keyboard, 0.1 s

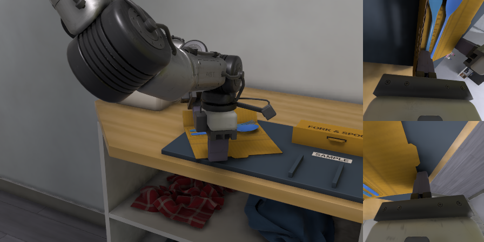R 75 395 789, 0 100 -4, 14 -4 -99, 0. L 50 394 961, 9 78 -61, 11 -62 -78, 0. Base. Camera 421, 0 38 93, 100 0 0

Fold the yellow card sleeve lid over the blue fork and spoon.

R> a1 r7 w1
